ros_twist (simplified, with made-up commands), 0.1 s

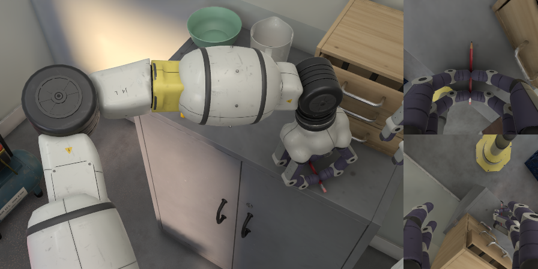R 660 -85 249, 0 0 -100, -46 89 0, 202, tips 29 -117 235, 29 116 235, -29 116 235, -29 -116 235. L 666 145 7, 10 -15 -98, 55 -82 17, 0, tips 29 12 211, 29 -12 211, -29 -13 211, -29 11 211. Camera 1 220 985, 57 19 -80, 29 -96 -2

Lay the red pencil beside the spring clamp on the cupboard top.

right_twist: {linear: {x: 0.000, y: 0.000, z: 0.000}, angular: {x: 0.00, y: 0.00, z: 0.00}}
right_gripper: {position: 0.202}
right_thumb: {thumb_x: 0.000, thumb_y: 0.000, thumb_z: 0.000}
right_index: {index_x: 0.000, index_y: 0.000, index_z: 0.000}
right_middle: {middle_x: 0.000, middle_y: 0.000, middle_z: 0.000}
right_ring: {ring_x: 0.000, ring_y: 0.000, ring_z: 0.000}
left_twist: {linear: {x: -0.002, y: -0.001, z: 0.042}, angular: {x: 0.00, y: 0.00, z: 0.00}}
left_gripper: {position: 0.000}
left_thumb: {thumb_x: 0.000, thumb_y: 0.000, thumb_z: 0.000}
left_index: {index_x: 0.000, index_y: 0.000, index_z: 0.000}
left_middle: {middle_x: 0.000, middle_y: 0.000, middle_z: 0.000}
left_ring: {ring_x: 0.000, ring_y: 0.000, ring_z: 0.000}
